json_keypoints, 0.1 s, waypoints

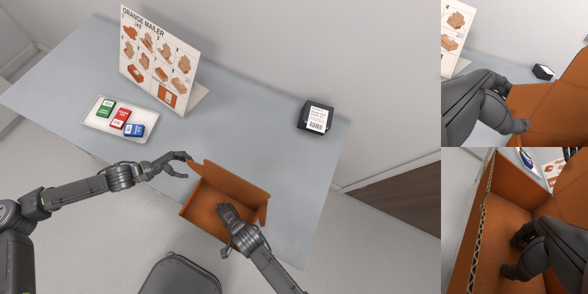R 492 -16 14, 0 0 -100, 49 87 1, 36, tips 12 16 104, 17 64 105, 4 67 105, -10 69 103, -23 70 92. L 563 161 171, 21 -86 -47, -97 -23 0, 40, tips 13 -13 104, 18 -65 105, 3 -65 106, -11 -67 102, -23 -68 92. Base. Camera 419 -19 851, 35 16 -92, 47 -88 2
{"right": {"points": [491.4, -16.9, 134.5, 478.0, -41.1, 14.3, 505.8, 8.1, 14.6], "thumb": [12.1, 16.5, 103.7], "index": [17.5, 63.9, 104.9], "middle": [3.7, 67.3, 104.8], "ring": [-10.1, 68.7, 102.6], "little": [-23.2, 70.1, 92.0]}, "left": {"points": [538.0, 264.2, 227.7, 533.7, 154.2, 171.5, 591.6, 168.0, 171.5], "thumb": [12.6, -13.3, 104.5], "index": [17.6, -65.5, 105.3], "middle": [3.4, -65.4, 105.5], "ring": [-10.9, -66.7, 101.7], "little": [-23.1, -67.8, 91.6]}, "base": [0.0, 0.0, 0.000]}

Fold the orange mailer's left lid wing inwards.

{"right": {"points": [491.7, -18.3, 123.3, 475.8, -45.6, 3.5, 506.6, 8.1, 3.1], "thumb": [12.4, 12.0, 104.2], "index": [18.0, 65.4, 105.0], "middle": [3.4, 66.0, 105.2], "ring": [-10.1, 68.9, 102.6], "little": [-23.1, 70.1, 92.0]}, "left": {"points": [479.3, 239.9, 222.6, 473.3, 130.4, 165.4, 531.7, 143.3, 165.8], "thumb": [12.7, -13.3, 104.5], "index": [17.7, -65.4, 105.3], "ring": [-10.0, -65.7, 102.7], "little": [-22.8, -68.0, 91.6]}, "base": [0.2, -0.1, 0.000]}
